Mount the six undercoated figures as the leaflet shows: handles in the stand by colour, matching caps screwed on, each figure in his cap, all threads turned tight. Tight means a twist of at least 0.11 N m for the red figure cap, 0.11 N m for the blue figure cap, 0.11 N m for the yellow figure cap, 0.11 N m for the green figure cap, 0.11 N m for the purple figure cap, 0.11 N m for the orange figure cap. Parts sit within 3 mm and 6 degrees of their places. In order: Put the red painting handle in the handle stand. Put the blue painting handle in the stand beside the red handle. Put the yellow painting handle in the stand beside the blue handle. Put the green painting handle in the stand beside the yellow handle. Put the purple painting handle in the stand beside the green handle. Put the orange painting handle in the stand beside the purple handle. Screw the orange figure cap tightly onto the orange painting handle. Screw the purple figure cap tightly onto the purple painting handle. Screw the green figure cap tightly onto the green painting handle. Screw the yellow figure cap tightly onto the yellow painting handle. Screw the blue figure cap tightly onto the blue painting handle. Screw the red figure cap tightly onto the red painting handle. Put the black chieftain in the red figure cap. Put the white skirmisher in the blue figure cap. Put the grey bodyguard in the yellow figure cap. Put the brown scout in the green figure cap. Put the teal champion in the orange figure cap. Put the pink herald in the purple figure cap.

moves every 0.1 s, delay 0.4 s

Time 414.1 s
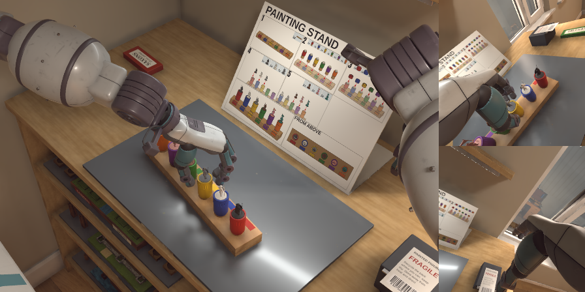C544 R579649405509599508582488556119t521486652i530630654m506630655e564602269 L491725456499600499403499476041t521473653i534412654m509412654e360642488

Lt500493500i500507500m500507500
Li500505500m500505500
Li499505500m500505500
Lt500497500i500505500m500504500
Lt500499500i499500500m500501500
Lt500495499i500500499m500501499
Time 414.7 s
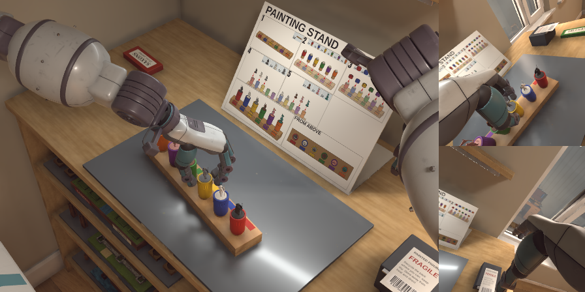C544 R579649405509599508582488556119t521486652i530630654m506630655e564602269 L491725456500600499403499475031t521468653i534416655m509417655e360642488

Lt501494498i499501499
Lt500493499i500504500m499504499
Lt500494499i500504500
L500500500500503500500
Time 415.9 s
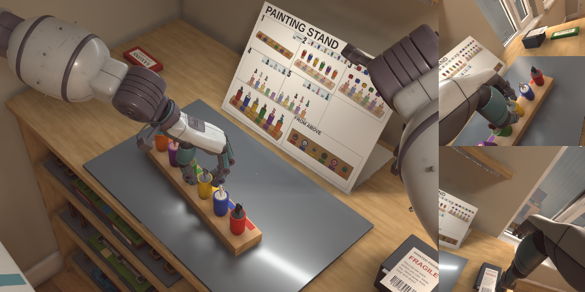C544 R579649405509599508582488556119t521486652i530630654m506630655e564602269 L491725456500600500401499488025t522465653i534420655m509419655e359640488

Lt500497499i500502499m500502499
Lt501500500i500501500m500501500
Lt500501500i500499500m500499500
hold
Lt500501500i500498500m500498500
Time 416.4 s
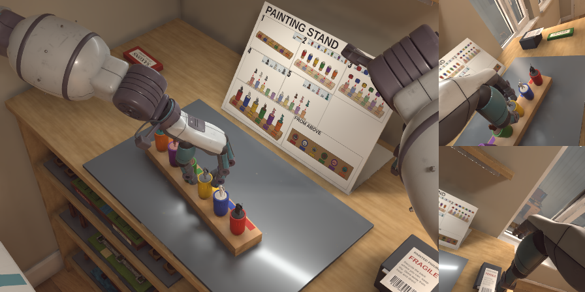C544 R579649405509599508582488556119t521486652i530630654m506630655e564602269 L491725456500600500400500491025t521465653i534420655m509419655e359639489

L500500500i500498500
L500498500t500505500i500495500m500495500
L500495500t500506500i500493500m500494500
L500489500i500495500
L500483500t500502500
L501473500
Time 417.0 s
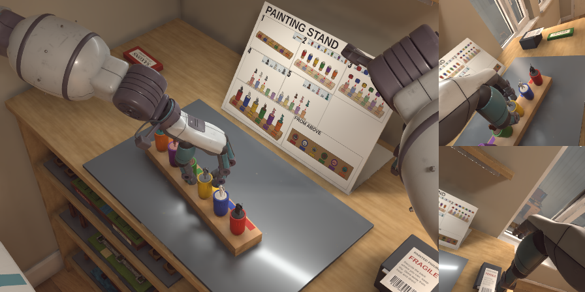C544 R579649405509599508582488556119t521486652i530630654m506630655e564602269 L491725456500600500400499491030t522467653i534418655m509417655e359639489

L501465500e497483503
L502465499e499483503
L504471495500499500500e503489503
L510483485500497500500e513500503
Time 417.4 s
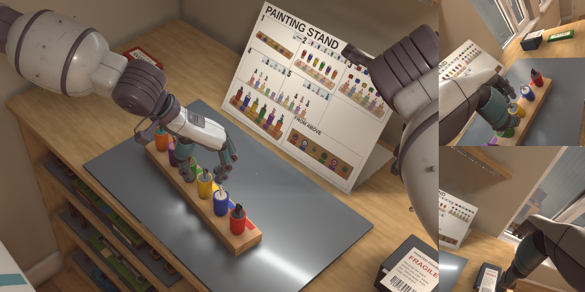C544 R579649405509599508582488556119t521486652i530630654m506630655e564602269 L491721456500600500400500491041t521473653i534411655m509411655e359638489

L517493476500496500500e524507503
L519502474500496500500
L517507478500496500500
L510509484
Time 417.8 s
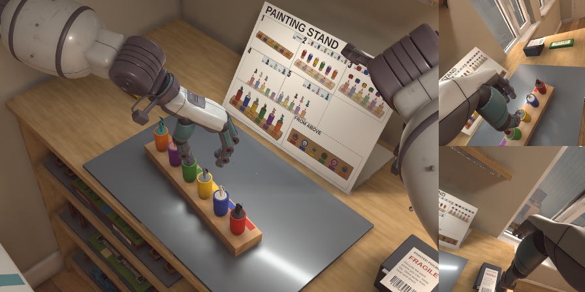C544 R579649405509599508582488556119t521486652i530630654m506630655e564602269 L492708455500600500400500491041t521473654i534411655m509411655e358632490

L506506491500499500500
hold
hold
hold
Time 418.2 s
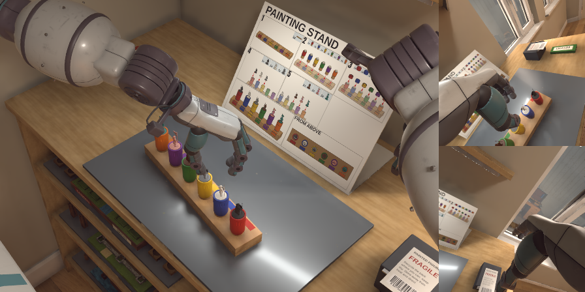C544 R579649405509599508582488556119t521486652i530630654m506630655e564602269 L498707446500600499401500485041t521473654i534411655m509411655e368636490

hold
hold
hold
hold
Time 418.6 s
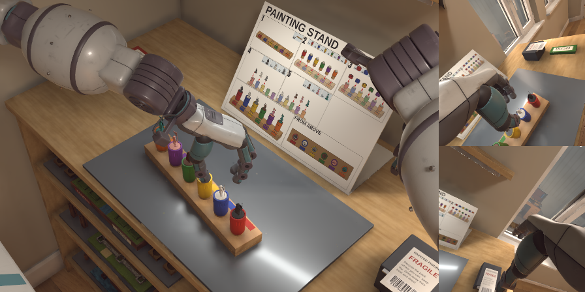C544 R579649405509599508582488556119t521486652i530630654m506630655e564602269 L500709444500600500401500484041t521473654i534411655m509411655e370638490

L500505500
L500511499500499500500
L499518499
L500522500
L500525501
L500525500e503509498
